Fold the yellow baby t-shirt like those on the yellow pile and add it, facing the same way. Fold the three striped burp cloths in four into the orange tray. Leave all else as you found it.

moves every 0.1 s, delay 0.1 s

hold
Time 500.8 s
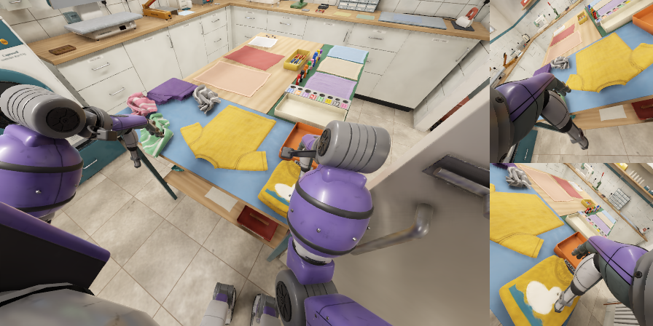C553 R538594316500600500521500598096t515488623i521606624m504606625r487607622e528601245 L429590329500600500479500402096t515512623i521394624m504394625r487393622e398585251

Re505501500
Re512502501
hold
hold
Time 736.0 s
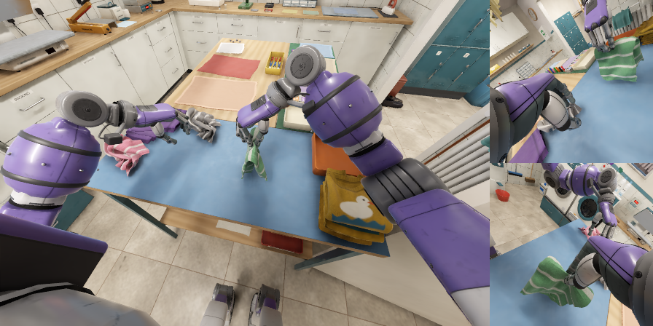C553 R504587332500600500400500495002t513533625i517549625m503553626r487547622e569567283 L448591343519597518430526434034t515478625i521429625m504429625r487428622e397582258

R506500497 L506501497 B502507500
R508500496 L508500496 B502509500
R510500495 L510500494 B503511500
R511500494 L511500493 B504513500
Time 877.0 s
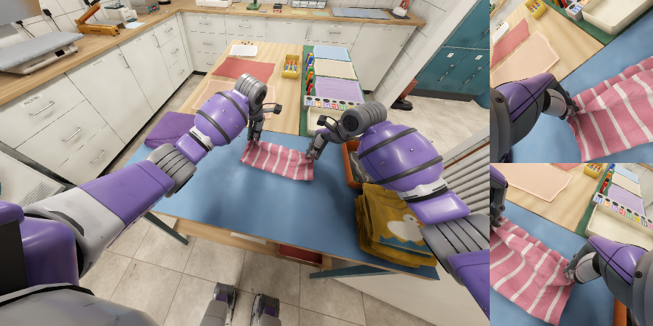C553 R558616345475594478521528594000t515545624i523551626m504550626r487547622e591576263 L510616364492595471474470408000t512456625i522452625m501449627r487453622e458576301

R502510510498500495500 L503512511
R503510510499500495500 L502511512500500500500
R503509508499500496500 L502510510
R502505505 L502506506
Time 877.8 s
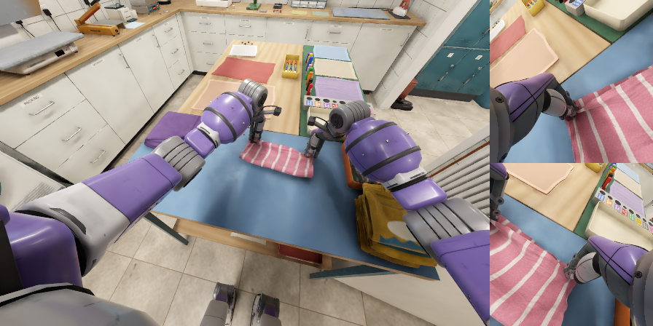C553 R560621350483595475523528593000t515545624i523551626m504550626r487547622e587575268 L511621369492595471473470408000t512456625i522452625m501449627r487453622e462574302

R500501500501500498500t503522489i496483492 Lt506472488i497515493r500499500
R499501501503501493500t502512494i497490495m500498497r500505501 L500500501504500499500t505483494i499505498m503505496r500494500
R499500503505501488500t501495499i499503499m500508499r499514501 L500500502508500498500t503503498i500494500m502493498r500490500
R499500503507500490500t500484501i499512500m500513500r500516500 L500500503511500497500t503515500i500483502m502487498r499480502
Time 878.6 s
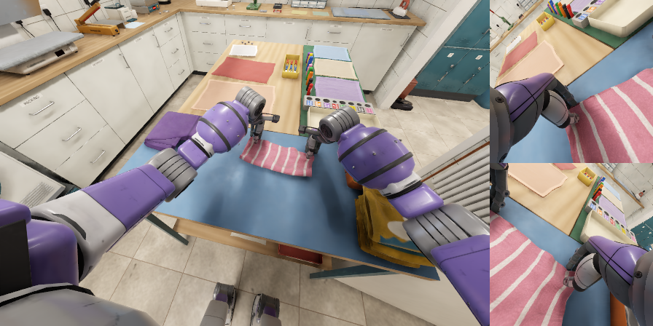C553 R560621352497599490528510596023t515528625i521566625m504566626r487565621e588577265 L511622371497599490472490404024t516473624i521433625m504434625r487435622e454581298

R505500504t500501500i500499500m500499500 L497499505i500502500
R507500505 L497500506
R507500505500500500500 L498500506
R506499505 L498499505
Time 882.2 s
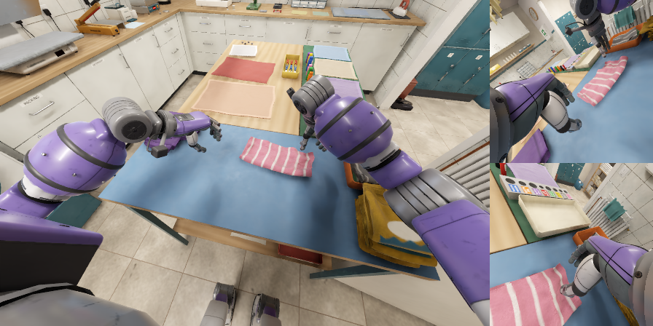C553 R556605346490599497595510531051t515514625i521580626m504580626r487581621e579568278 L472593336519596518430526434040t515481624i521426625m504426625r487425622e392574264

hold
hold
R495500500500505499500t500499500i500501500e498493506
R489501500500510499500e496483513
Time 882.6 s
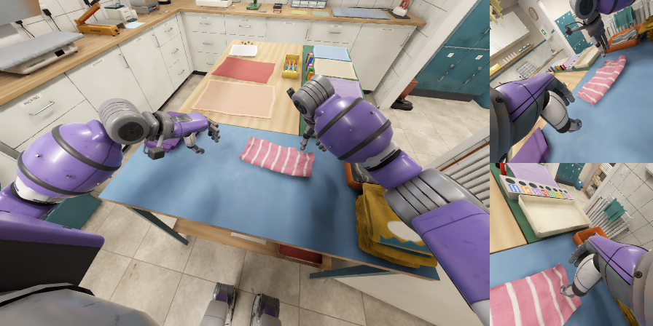C553 R556605346491600497595510528051t515514625i521580626m504580626r487581621e578567279 L471593336519597518430526434040t515481624i521426625m504426625r487425622e392573263

R485501501500512498500e493477516
R484502501500512498500e489478516
R482503501500512498500e485481516
R481504501500512498500e481485514
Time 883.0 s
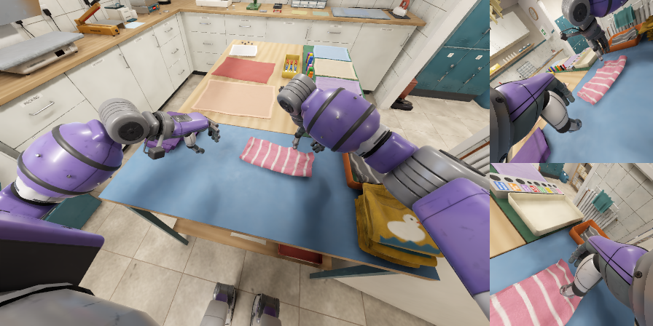C553 R549606346493600499599507511052t515513625i521581626m504580626r487581621e574558286 L471593336519597518430526434040t515481624i521426625m504426625r487425622e392573263

R481505501500512498500e478488513
R480506502500512498500e475491512
R480510502500512498500e473496510
R480511501500512498500e471499508
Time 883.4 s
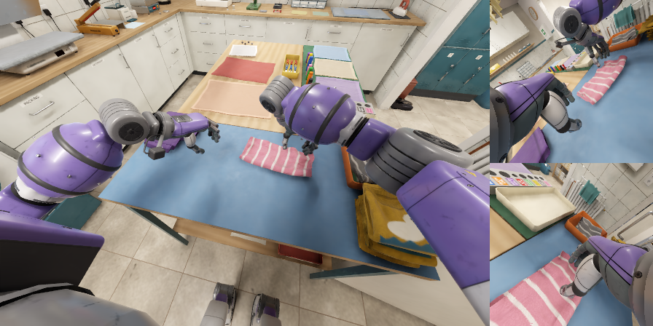C553 R542608347496600499600504495052t515513625i521581626m504580626r487581621e567555289 L471593336519597518430526434040t515481624i521426625m504426625r487425622e392573263

R482513501500511498500e470499506
R484515501500511498500e470498505
R487516501500511498500e471498504
R489517501500509498500e473499502
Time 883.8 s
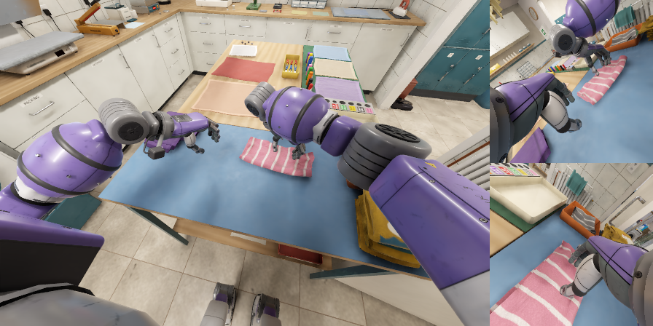C553 R535614347499600500598501479052t515513625i521581626m504580626r487581621e554554292 L471593336519597518430526434040t515481624i521426625m504426625r487425622e392573263

R492516501500505499500e479501500
R494515501
R496515501
R498512500
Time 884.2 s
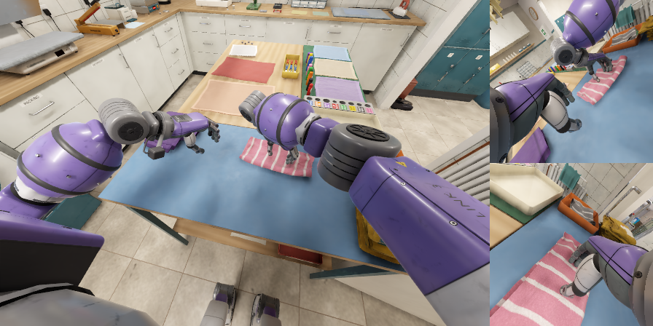C553 R532621347500600500596500472052t515513625i521581626m504580626r487581621e545555293 L471593336519597518430526434040t515481624i521426625m504426625r487425622e392573263

R499507500
hold
Rt501500500m500501500
hold
Rt501502500i500497500m501497500r500497500
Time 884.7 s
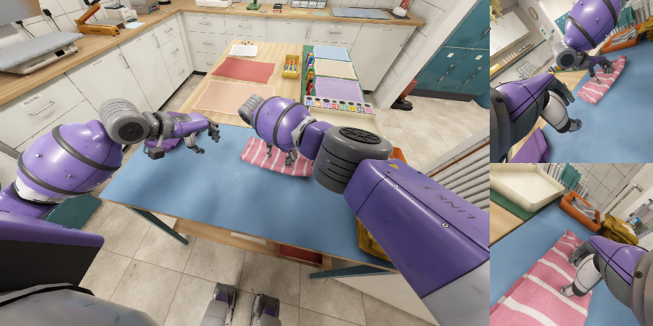C553 R531623348500600500596500472052t514513625i521581625m504581625r487581621e542556292 L471593336519597518430526434040t515481624i521426625m504426625r487425622e392573263

Rt501505500i500495500m500495500r500495500
hold
Ri500495500m500495500r500495500
Rt500505500i500495500m500495500r500495500
Ri500495500m500495500r500495500
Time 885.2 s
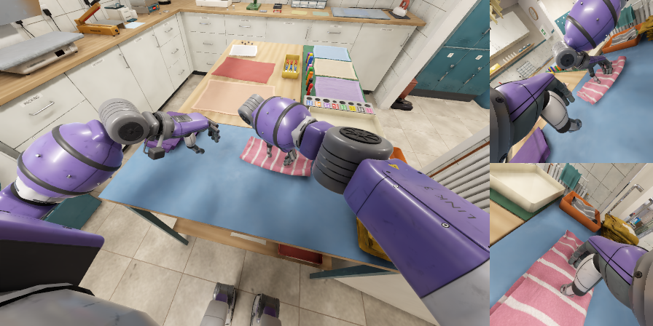C553 R531622348500600500596500472045t515515625i521576626m504575625r488575621e543556292 L471593336519597518430526434040t515481624i521426625m504426625r487425622e392573263

Rt500505500i500494500m500495500r500495500
Rt500505500i500494500m500495500r500496500
Rt500506500i500494500m500495500r500496500
Rt501506500i500494500m500495500r500496500
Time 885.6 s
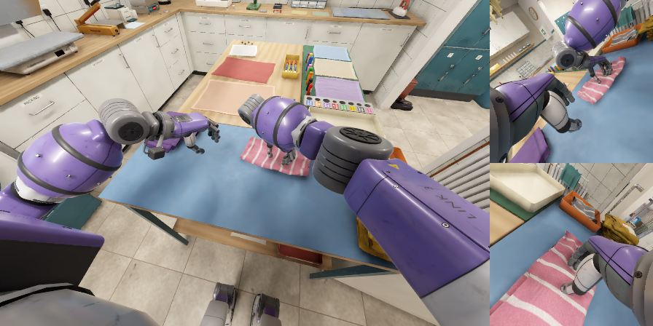C553 R531622348500600500596500472037t514518625i521570626m504569625r488569621e543556292 L471593336519597518430526434040t515481624i521426625m504426625r487425622e392573263

Rt501507500i500494500m500495500r500496500
Rt501508499i500493499m500495500r500496500
Rt500508499i500493499m500495500r500496500
Rt500507500i500494500m500495500r500496500
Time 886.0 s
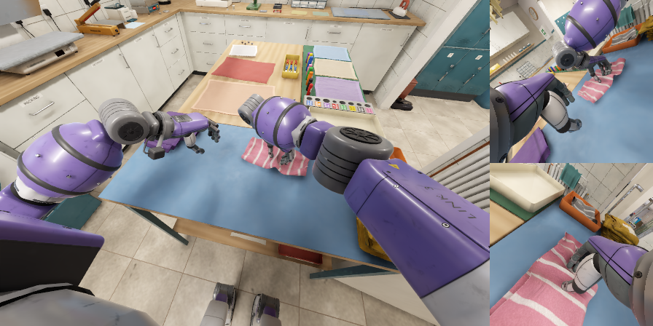C553 R531622348500600500596500472025t515523625i521563625m504563625r488564621e543556292 L471593336519597518430526434040t515481624i521426625m504426625r487425622e392573263

Rt500506500i500495500m500495500r500496500
Rt500507500i500495500m500495500r500496500
R500503499t500508499i500494500m500495500r500495500
Rt500504499i500494500m500495500r500495500
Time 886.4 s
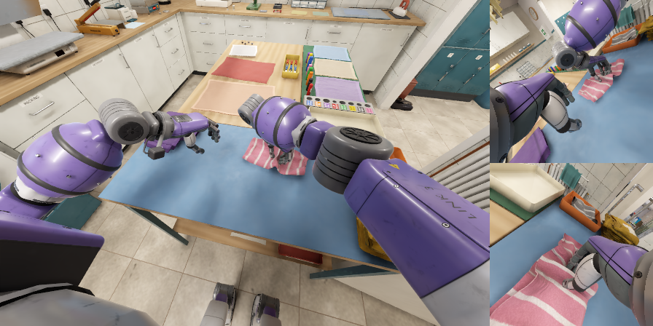C553 R531622348500600500596500473016t515527625i521558626m504558625r488559621e543556292 L471593336519597518430526434040t515481624i521426625m504426625r487425622e392573263

Ri500493500m500495500r500495500
Ri500492499m500495500r500495500
Ri500492498m500494500r500495500
Rm500494500r500495500
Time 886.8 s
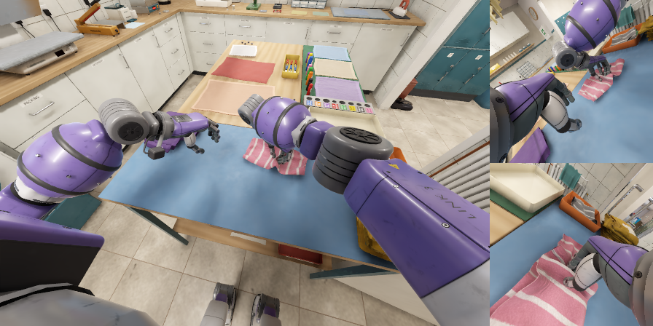C553 R531622348500600500596500472007t515530624i521552626m504552626r487553622e542556292 L471593336519597518430526434040t515481624i521426625m504426625r487425622e392573264

Rt501511498i499494498m500498499r500495500
Rt502522494i498489495m501496497
Rt503529490i498485493m501494496
hold
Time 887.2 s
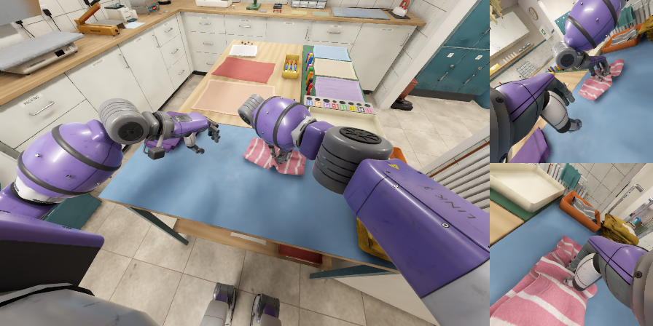C553 R531623348500600500596500472000t515533624i520549625m504549625r487547622e542556292 L471593336519597518430526434040t515481624i521426625m504426625r487425622e392573263

hold
Rt503525490i498483492m501493497
Ri498483492
hold
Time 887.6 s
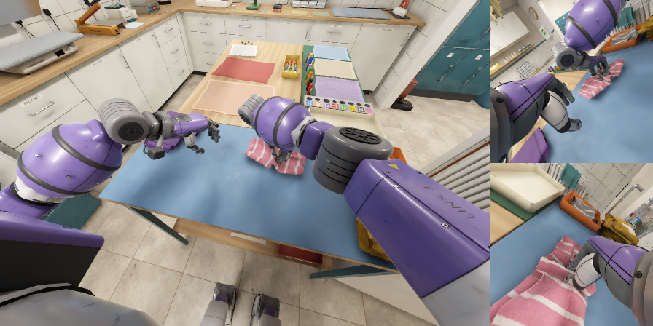C553 R531623348500600500596500472000t516535624i522549625m505548625r487547622e542556292 L471593336519597518430526434040t515481624i521426625m504426625r487425622e392573263

Rt502526490m500492496
R500501500
R500497500500500501500
R500493500501499502500
R501488500501499503500
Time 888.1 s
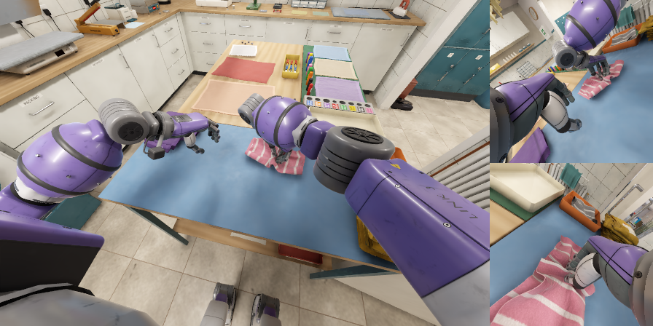C553 R531621348499600501596501473000t515536624i522549625m506548625r487547622e545556292 L471593336519597518430526434040t515481624i521426625m504426625r487425622e392573263

R501485500500499503500
R501484500500499503500e514489503
R501484500500498503500e515486503
R502483499501499503500e515488502
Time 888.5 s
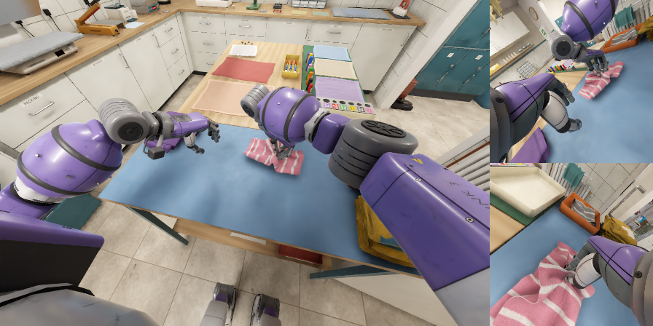C553 R531615348495600501597505474000t515536624i522549625m506548625r487547622e549553293 L471593336519597518430526434040t515481624i521426625m504426625r487425622e392573263

R502481499500499503500e513490501
R502480500500499503500e512490501
R502480500500499503500e513487502
R503479500501499502500e513483502
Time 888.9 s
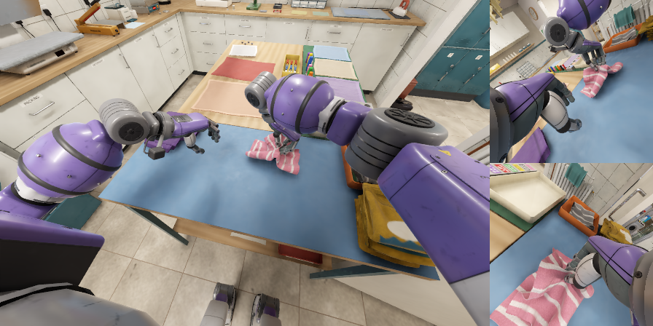C553 R532606348490599502597510476000t515536624i522549625m506548625r487547622e557547294 L471593336519597518430526434040t515481624i521426625m504426625r487425622e392573263

R504479499501499502500e513480502
R505478499500498503500e514478501
R506479499500498503500e513479500
R508478500500499503500e514478499
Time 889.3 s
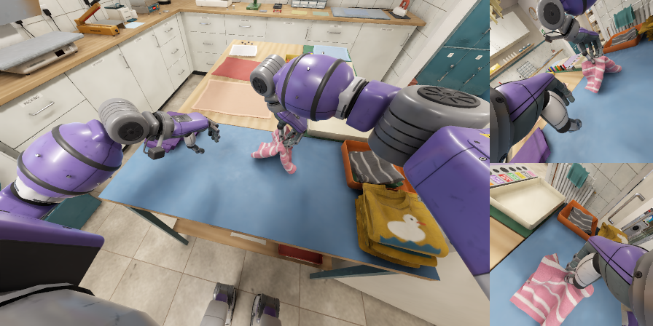C553 R534597347487599503597514479000t515536624i522549625m506548625r487547622e563538294 L471593336519597518430526434040t515481624i521426625m504426625r487425622e392573263

R510480499500499503500e515478498
R514482499500499503500e518480496
R516482499501499503500e519483495
R519487498500499503500e520485493
